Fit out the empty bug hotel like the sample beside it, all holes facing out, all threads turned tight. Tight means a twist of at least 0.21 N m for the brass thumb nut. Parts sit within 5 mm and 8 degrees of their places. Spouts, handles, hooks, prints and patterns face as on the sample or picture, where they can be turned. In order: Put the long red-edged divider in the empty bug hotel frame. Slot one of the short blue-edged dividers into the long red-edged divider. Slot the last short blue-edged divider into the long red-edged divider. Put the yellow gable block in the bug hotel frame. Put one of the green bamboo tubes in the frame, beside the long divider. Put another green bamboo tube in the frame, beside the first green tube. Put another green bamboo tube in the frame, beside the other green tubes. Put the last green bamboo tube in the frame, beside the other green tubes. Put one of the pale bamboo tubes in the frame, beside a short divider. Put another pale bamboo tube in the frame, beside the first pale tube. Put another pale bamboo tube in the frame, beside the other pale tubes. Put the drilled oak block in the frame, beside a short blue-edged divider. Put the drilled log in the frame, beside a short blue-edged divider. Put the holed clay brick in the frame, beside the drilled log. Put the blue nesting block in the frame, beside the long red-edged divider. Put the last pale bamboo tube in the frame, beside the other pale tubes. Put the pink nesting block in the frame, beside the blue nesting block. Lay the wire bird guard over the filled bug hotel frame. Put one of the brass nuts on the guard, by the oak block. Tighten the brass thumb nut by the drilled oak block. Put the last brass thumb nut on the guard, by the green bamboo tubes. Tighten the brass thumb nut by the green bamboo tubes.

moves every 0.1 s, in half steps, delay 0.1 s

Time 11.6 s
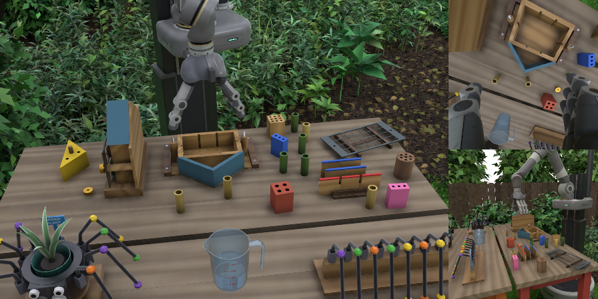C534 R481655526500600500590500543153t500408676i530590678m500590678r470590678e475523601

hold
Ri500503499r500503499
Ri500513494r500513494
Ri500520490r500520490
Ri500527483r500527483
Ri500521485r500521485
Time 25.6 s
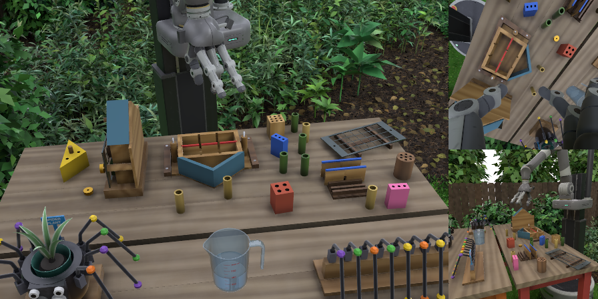C534 R482635539505600493559492420060t500457676i530622660m500540678r470625657e474513628

R504454481501488502500i500502498
R502474489501494502500
hold
R501500497
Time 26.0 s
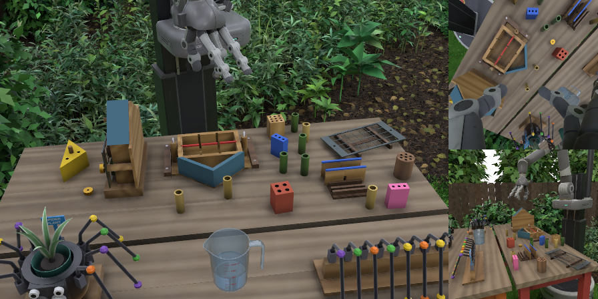C534 R483626536504600495565493425060t500457676i530625657m500540678r470625657e474513628

hold
hold
hold
hold
R500502500500504500500
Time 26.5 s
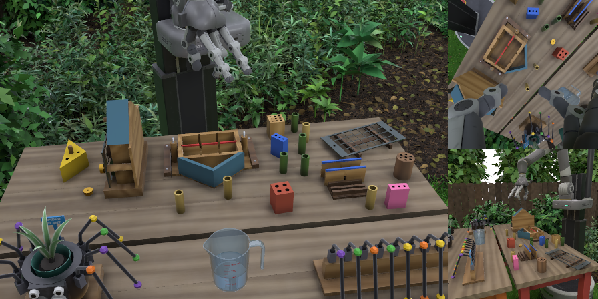C534 R483626536504600495565493425060t500457676i530625657m500540678r470625657e474513628

R498502501500508500500
R498500501500510500500e490500499
R500500500500510500500e487500499
R499500498500512500500e492500498
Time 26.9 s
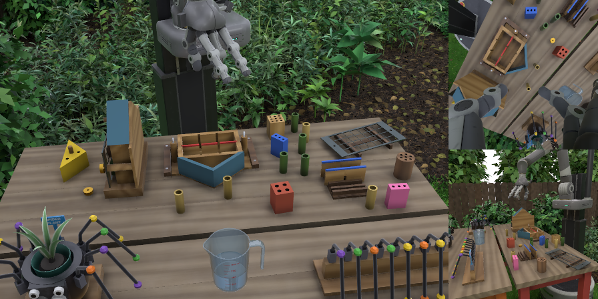C534 R482626536504600495560494421060t500457676i530625657m500540678r470625657e473513628

R502500499500514500500
R500498500499514498500
R500498500499512498500e491500501
R499498498500510500500
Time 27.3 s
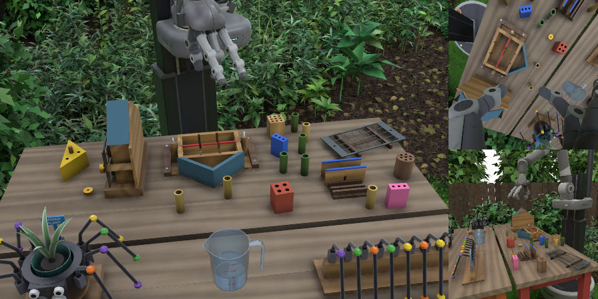C534 R483626536504600494552493415060t500457676i530625657m500540678r470625657e472513628

R498500497500508500500
R502500499500504500500
R501500502500502500500
hold
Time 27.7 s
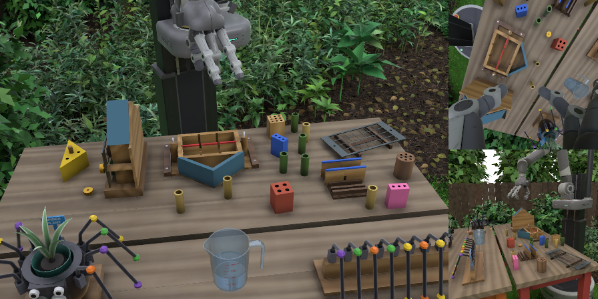C534 R482626535503600494548493412060t500457676i530625657m500540678r470625657e471513628

hold
R502492499500498500500t500502500m500498500
R504484499500496500500t500511500m500490500
R507484500500494500500t500512500m500488500
